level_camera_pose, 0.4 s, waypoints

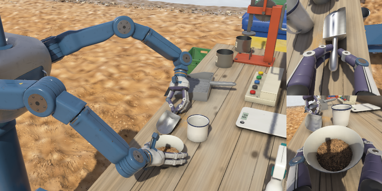R 65 732 911, 51 42 75, 83 0 -56, 126, tips 0 -74 146, 12 72 147, -12 72 147. L 132 738 1218, -16 73 -67, -87 21 44, 11, tips 0 16 145, 12 -10 146, -12 -14 147. Camera 768, -1 48 88, 100 3 0
R516683478551542575583500444126t500500500i500500500m500500500 L533685554484573433413521544011t500500500i500500500m500500500

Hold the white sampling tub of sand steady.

R516683478551542575583500444107t500505500i500494500m500480500 L533685554484573433413521544000t500488495i500506497m500512495
